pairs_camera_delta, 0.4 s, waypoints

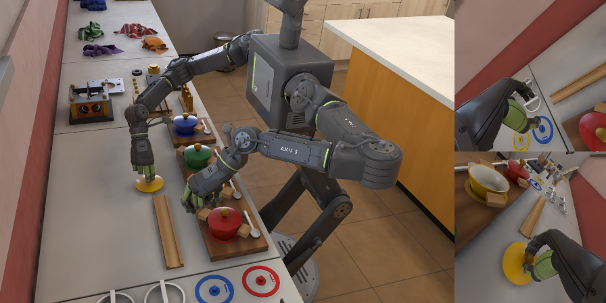R -280 86 1441, -4 82 57, 28 56 -78, 20, tips 15 29 124, 23 64 124, 6 65 125, -10 40 57, -21 40 52. L -62 140 1049, -4 83 56, 95 -14 27, 42, tips 15 -18 124, 24 -75 125, 6 -76 125, -10 -40 66, -21 -39 60. Base. Camera 936, 4 -83 -56

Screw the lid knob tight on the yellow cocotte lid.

R: position x=+2 y=+2 z=+4 rotation rx=-1.7 ry=+35.6 rz=+24.3 grip=-15 thumb thumb_x=+2 thumb_y=+17 thumb_z=-5 index index_x=-1 index_y=-7 index_z=-2 middle middle_x=+0 middle_y=-9 middle_z=-3 ring ring_x=+0 ring_y=+1 ring_z=-1 little little_x=+0 little_y=+1 little_z=-1 | L: position x=+0 y=+0 z=+0 rotation rx=-0.1 ry=+0.2 rz=+0.2 grip=-1 thumb thumb_x=+0 thumb_y=+0 thumb_z=+0 index index_x=+0 index_y=-1 index_z=+0 middle middle_x=+0 middle_y=+0 middle_z=+0 ring ring_x=+0 ring_y=+0 ring_z=-1 little little_x=+0 little_y=-1 little_z=-1 | base forward=+0 left=+0 turn_left=+0.0
